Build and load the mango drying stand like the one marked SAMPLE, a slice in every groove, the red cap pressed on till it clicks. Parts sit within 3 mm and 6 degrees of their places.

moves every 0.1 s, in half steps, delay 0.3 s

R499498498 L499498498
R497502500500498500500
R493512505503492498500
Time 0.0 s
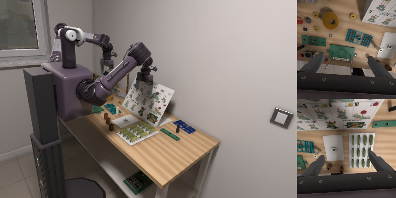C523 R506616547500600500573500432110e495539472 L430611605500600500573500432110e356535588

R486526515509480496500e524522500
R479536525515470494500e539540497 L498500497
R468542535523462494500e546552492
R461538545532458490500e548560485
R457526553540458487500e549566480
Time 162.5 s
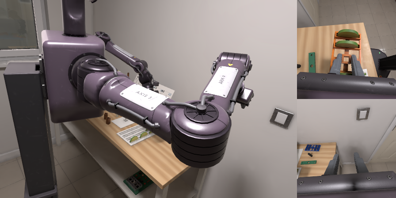C523 R601569420555562556571500430037e527541317 L524625491533579448415500447023e433538540

L496470525500486500500
L495470528500486500500
L495470528500484500500
L497470527500484500500
L496472525500484500500
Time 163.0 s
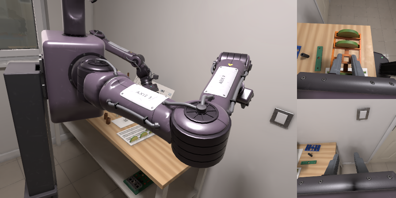C523 R601569420555562556571500430037e527541317 L524617498540579453424500435023e425536541

L496472525500486500500
L496470525500486500500
L496470525500484500500
L497470527500484500500
L497472527500486500500
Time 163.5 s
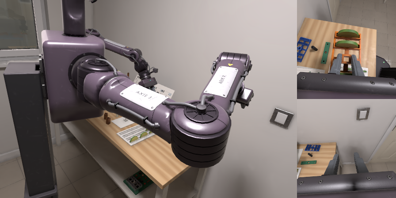C523 R601569420555562556571500430037e527541317 L523609506547579460436500424023e417535541

L496476522500486500500
L496478518500488500500
L496484512500492500500
L497490507
hold
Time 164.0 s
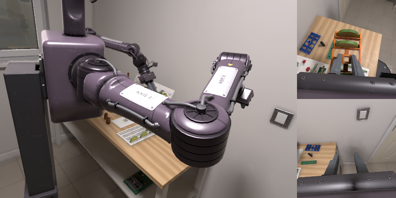C523 R601569420555562556571500430037e527541317 L523602513551579466446499416023e413534541

L497496500
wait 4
R498498497 L498498497
hold
R498498497 L498498497
hold
hold
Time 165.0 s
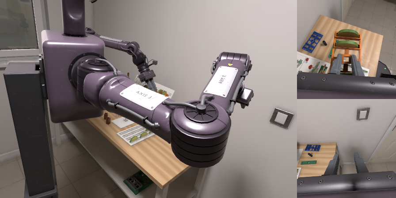C523 R601569420555562556571500430037e527541317 L523601514552579468448499415023e411534541

hold
B502501503
B508505513
B516510528
L499502508499498498500 B525515542
B532519553
B537523562
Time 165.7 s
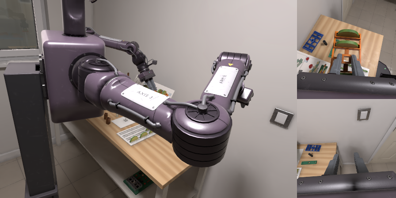C523 R601568422554562557572500431037e529541319 L522600515552579469449500414023e410534542

B540526569
B541527572
B540527571
B539525568
L495496493 B536523563
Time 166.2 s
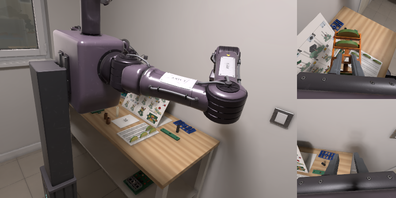C523 R605569479541562567585500448037e555541361 L507601553558579481469499405023e392534553

Le508490504 B531520554
B524515542
B517510529
L499494488501500502500 B508505515
hold
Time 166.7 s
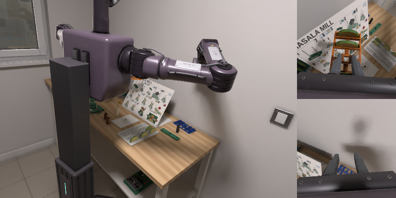C523 R592569542523562575595500470037e573541415 L479601589562579496494499400023e367534561

hold
hold
hold
hold
hold
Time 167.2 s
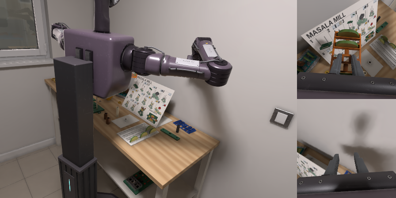C523 R586568554519562576597500475037e575541427 L471600595561579499499500400023e361533562

hold
hold
hold
hold
L500498503500498500500
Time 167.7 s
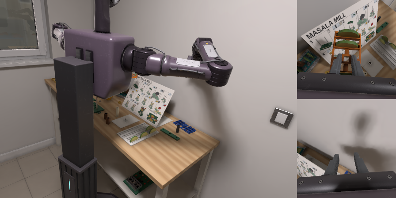C523 R587569555519562576597500476037e575541428 L472601596561579499499499400023e362533562

L497500510500496500500
L496500518500494500500
L492498523500492500500
L489496530500488500500
L488496535500484500500
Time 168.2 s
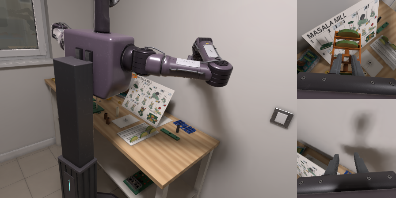C523 R587569554519562576597500476037e575541428 L472601597561579500501500400023e362533562

R498498497 L489496537502484499500
L491496539502484499500
L489498540500484500500
L489498540500484500500
L491496539500486500500
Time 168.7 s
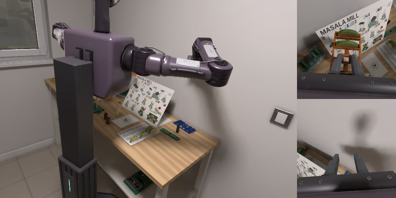C523 R587569554519562576597500476037e575541428 L470601606561579507512500401023e362534563

L491496539500486500500
L488496538502484499500
L488496538502484499500
L488496538500484500500
L491496539500484500500
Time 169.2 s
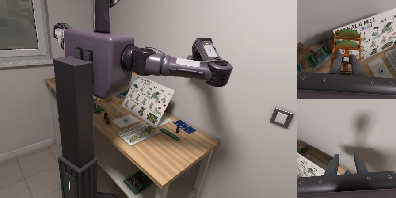C523 R587569554519562576597500476037e575541428 L467600617559579516526499404023e364534564

L491496539500484500500e517492510
L489496537502484499500e520492510
L488496538503484500500
L487498536500486500500
L489496537500486500500
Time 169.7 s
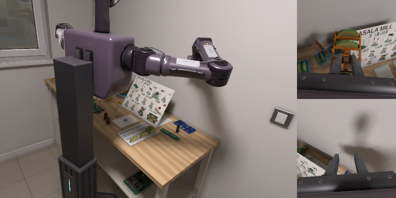C523 R587569554519562576597500476037e575541428 L465600629556579524541499409023e367533565

L491496539500484500500
L488496538500484500500
L488496538500484500500
L488498538502484499500
L489498537503484500500
